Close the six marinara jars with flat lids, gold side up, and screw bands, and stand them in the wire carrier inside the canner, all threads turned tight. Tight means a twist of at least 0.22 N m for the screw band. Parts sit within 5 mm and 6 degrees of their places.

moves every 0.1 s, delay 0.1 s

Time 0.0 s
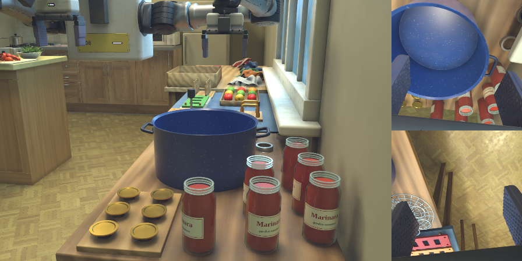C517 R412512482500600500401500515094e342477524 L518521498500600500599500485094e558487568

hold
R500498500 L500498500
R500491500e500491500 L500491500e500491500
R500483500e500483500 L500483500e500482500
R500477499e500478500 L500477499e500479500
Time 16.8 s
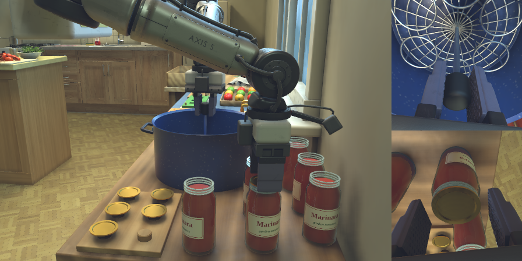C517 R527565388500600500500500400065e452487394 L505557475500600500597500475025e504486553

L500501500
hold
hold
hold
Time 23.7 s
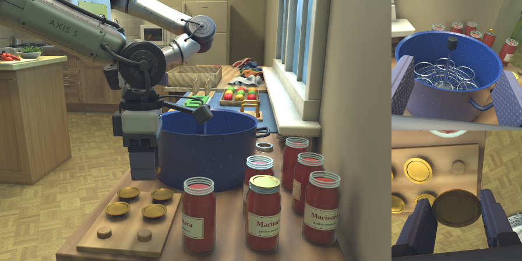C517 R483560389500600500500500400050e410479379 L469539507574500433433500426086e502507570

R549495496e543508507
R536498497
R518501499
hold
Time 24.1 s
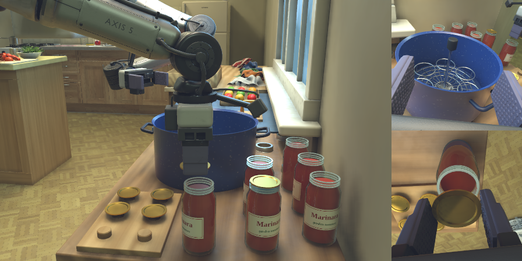C517 R499558388500600500500500400050e423481381 L469539507574500433433500426086e502507570

hold
hold
R500507499500500501500
R501513498
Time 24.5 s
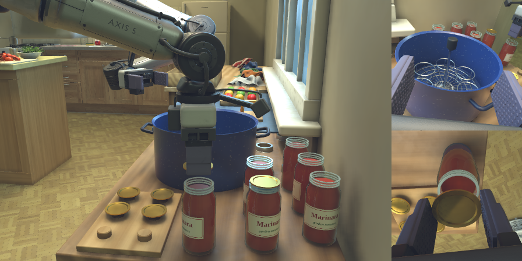C517 R499559388500600500500500400050e424482381 L469539507574500433433500426086e502507570

R501514498
R500512499
R500508500
R500505500500500500514
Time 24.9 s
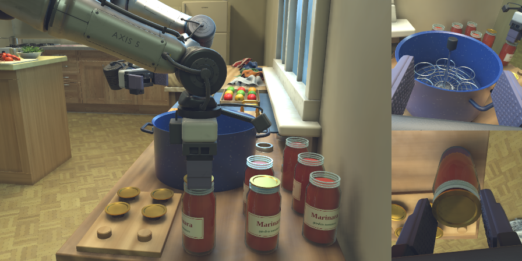C517 R499564388500600500500500400050e426484382 L469539507574500433433500426086e502507570

hold
hold
hold
hold
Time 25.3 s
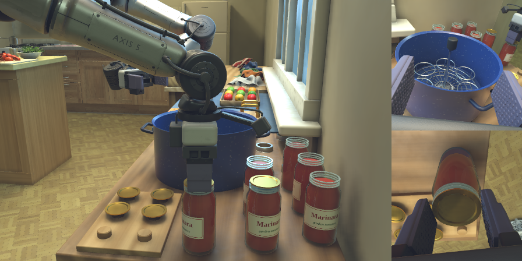C517 R499565388500600500500500400060e426484382 L469539507574500433433500426086e502507570

hold
R499499500
R495491504
R488484511
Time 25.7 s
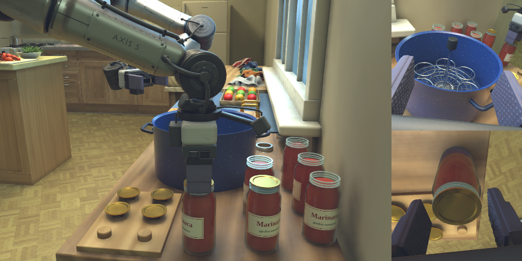C517 R498564388500600500500500400064e424483382 L469539507574500433433500426086e502507570

R477486521
R468492528
R466500530
R471507526
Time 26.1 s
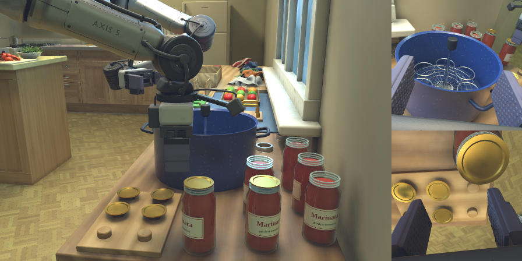C517 R486560399500600500500500400064e415480379 L469539507574500433433500426086e502507570

R477516521
R481524517
R486534513
R490540510
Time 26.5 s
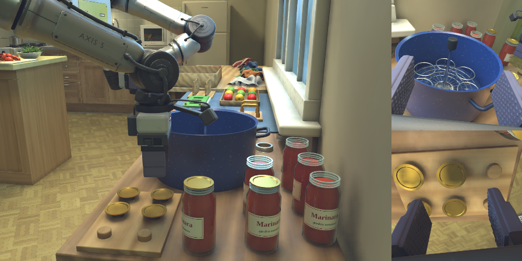C517 R478570407500600500500500400064e413482380 L469539507574500433433500426086e502507570

R495537506e513511503
R498530502
R500515499
R499505500
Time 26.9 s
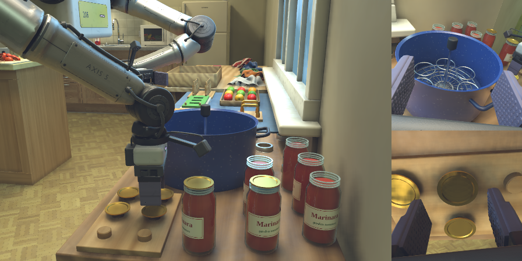C517 R476583408500600500500500400064e418487381 L469539507574500433433500426086e502507570

hold
hold
R502506499
R502513499
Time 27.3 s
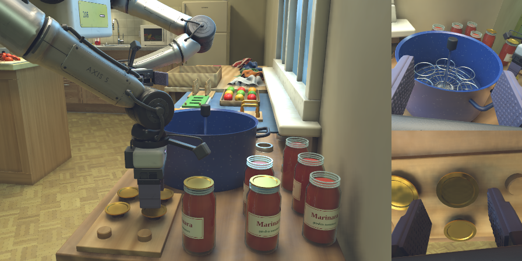C517 R477584408500600500500500400064e418487381 L469539507574500433433500426086e502507570

R501515499
R501512500
R500509500
R500505500500500499482
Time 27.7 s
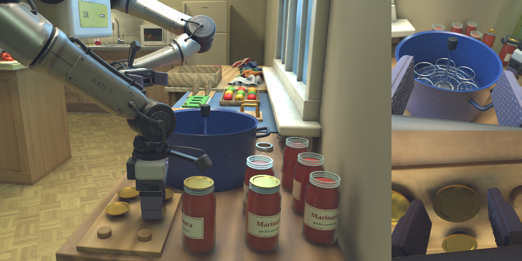C517 R477589408500600500500500400064e421490382 L469539507574500433433500426086e502507570

R500503500
hold
R500500500
hold
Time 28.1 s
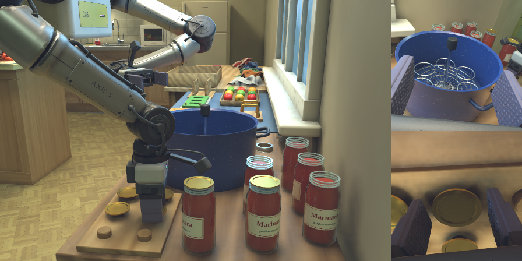C517 R477590408500600500500500400054e421490382 L469539507574500433433500426086e502507570

hold
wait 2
R500498500500500500495
R501486500
R504472500
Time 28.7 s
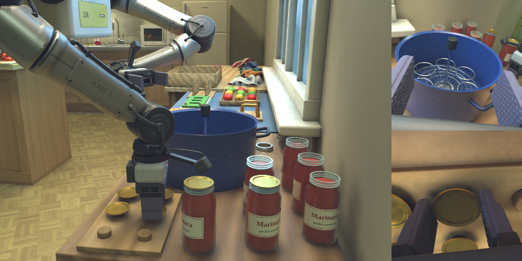C517 R477589408500600500500500400050e420489382 L469539507574500433433500426086e502507570

R510461501
R516455503
R526457504
R534464505
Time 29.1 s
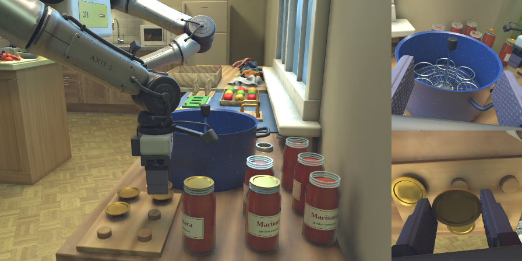C517 R482571409501600500500500400050e418484380 L469539507574500433433500426086e502507570

R543472507e529498506
R550478507e538501510
R554485508e543504514
R555492508e546506518
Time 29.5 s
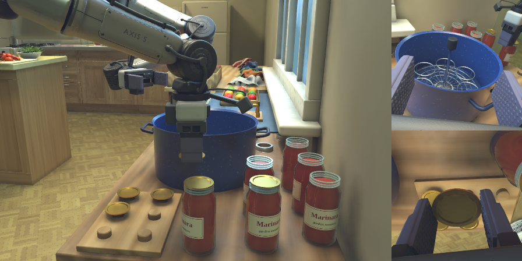C517 R502560411500600500500500400050e434484385 L469539507574500433433500426086e502507570

R556496508e547507522
R556498508e548508526
R556500509e548507530
R556501509
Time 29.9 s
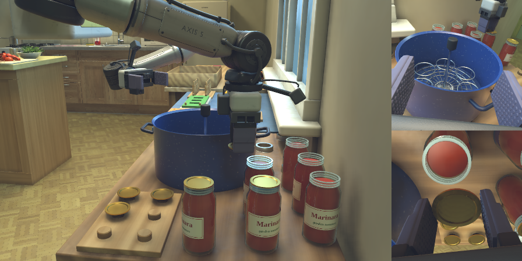C517 R527558415500600500500500400050e454487396 L469539507574500433433500426086e502507570

R556500508
R554500507
R544500506
R531501505
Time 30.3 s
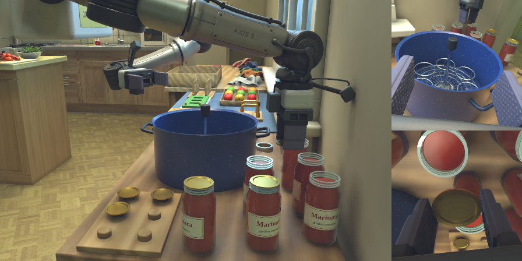C517 R550558418500600501500501400050e473491414 L469539507574500433433500426086e502507570

R516501501
R505501499
hold
hold
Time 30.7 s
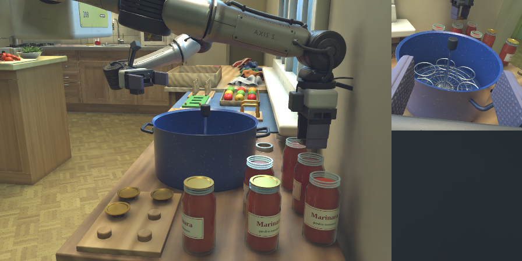C517 R556558419500600500500500400050e477491419 L469539507574500433433500426086e502507570

R501507499
R502513499500500501500
R501514500
R500512501
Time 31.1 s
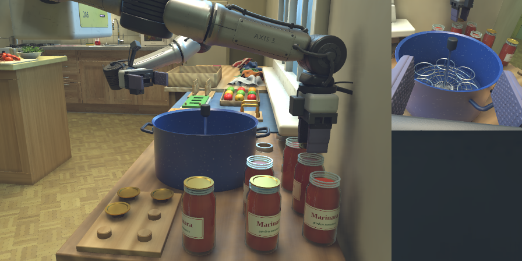C517 R557562419500600500500500400050e479494422 L469539507574500433433500426086e502507570

R500509499
R500505499500500500514
hold
R500501501
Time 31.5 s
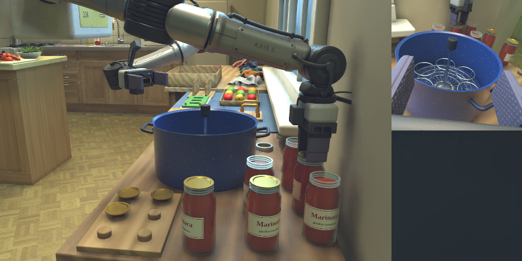C517 R557565419499600500500500400050e479495424 L469539507574500433433500426086e502507570

hold
R500500500
hold
R499499500
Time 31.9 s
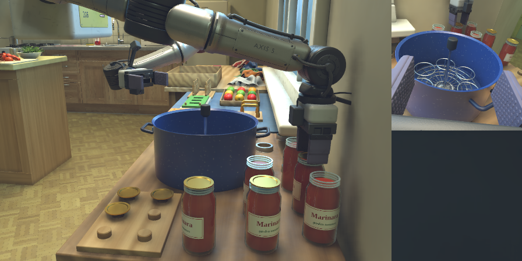C517 R557565419499600500500500400064e479495424 L469539507574500433433500426086e502507570

R489493499
R477487497e476487462
R461487494e465484451
R450491495
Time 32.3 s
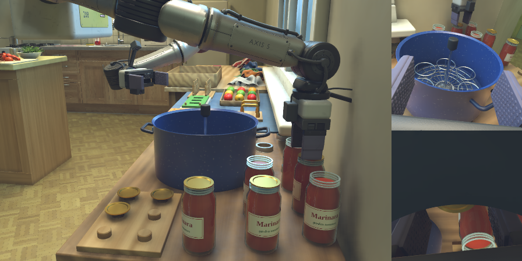C517 R550561418500600500500500400064e470491410 L469539507574500433433500426086e502507570

R443495495
R442497495
R442498495
R442499495e453490471
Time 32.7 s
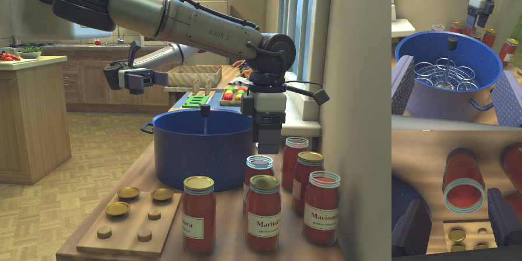C517 R526559416500600500500500400064e449487392 L469539507574500433433500426086e502507570

R441500494e454489475
R441501494e452490478
R441502494e451490481
R442502495
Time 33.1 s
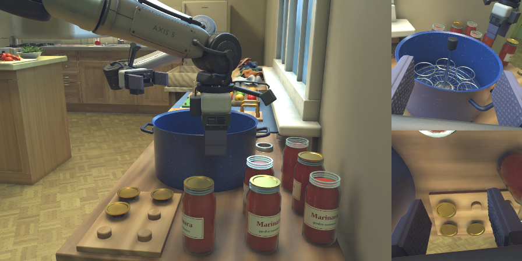C517 R501559414500600500500500400064e428483383 L469539507574500433433500426086e502507570

R442505495
R443508495
R445515495
R449522495
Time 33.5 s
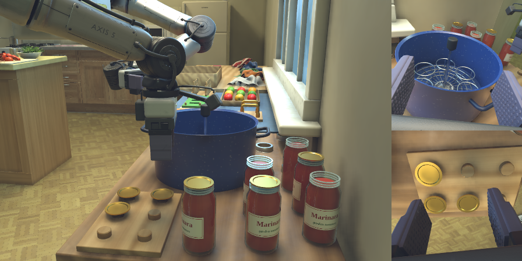C517 R476562412500600500500500400064e408479379 L469539507574500433433500426086e502507570

R458531496
R468538497
R481537499
R491531500
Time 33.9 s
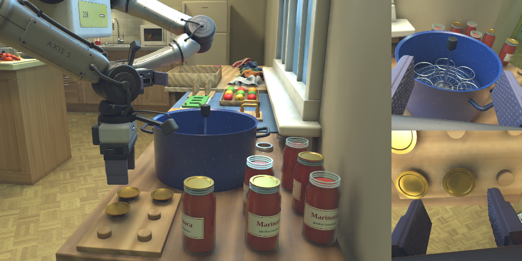C517 R459576410499600500500500400064e404480379 L469539507574500433433500426086e502507570

R498518500
hold
R500500499
hold
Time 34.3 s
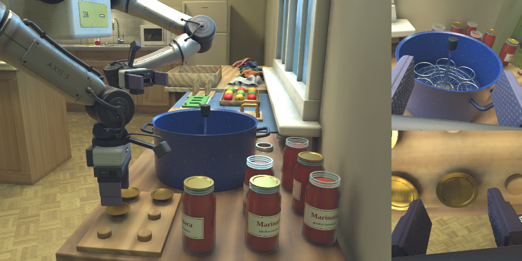C517 R458583411499600500500500400064e405482379 L469539507574500433433500426086e502507570

R500501500
R501506500
R502513500500500499500
R502515500
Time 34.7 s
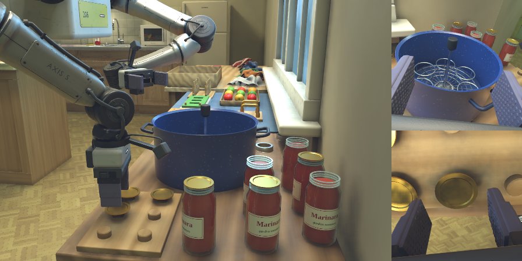C517 R458585410500600500500500400064e407484379 L469539507574500433433500426086e502507570

R500513500
R500509500
R500505500500500500482
R500502500
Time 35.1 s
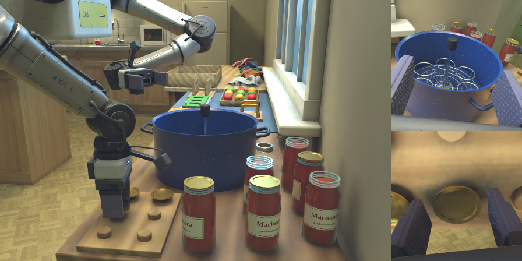C517 R458590410500600500500500400064e409486380 L469539507574500433433500426086e502507570

R500501500
hold
hold
hold
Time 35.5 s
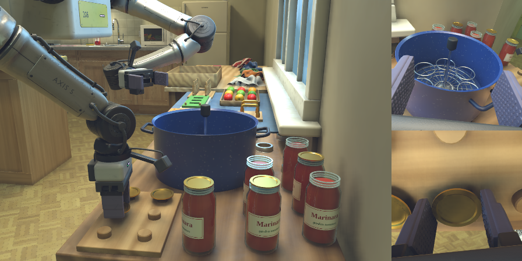C517 R458590410500600500500500400050e409486380 L469539507574500433433500426086e502507570

R500498500
R501487500500500500495
R503472500
R510460500
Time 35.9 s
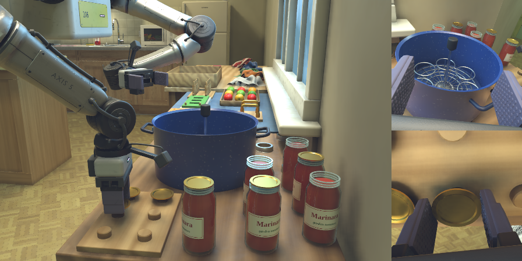C517 R459584410501600500500500400050e406483379 L469539507574500433433500426086e502507570

R517454501
R528456502
R537463502
R546471504e529501502
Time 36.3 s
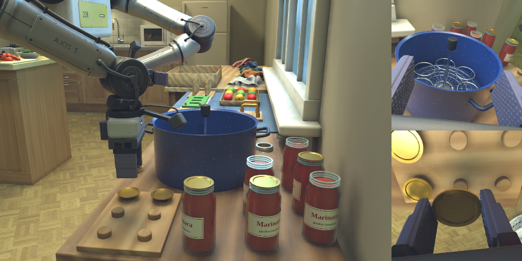C517 R470565411500600500500500400050e406479379 L469539507574500433433500426086e502507570

R553478504
R557485504
R558493504
R558497504
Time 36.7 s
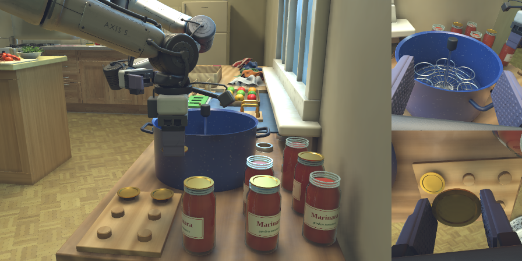C517 R494559413500600500500500400050e425482382 L469539507574500433433500426086e502507570

R559499504
R559500504e550508521
R557500504e547505523
R547500503
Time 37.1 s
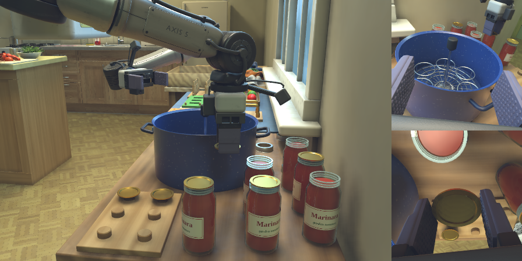C517 R520558414500600501500501400050e446486390 L469539507574500433433500426086e502507570

R535501502
R519501501
hold
hold
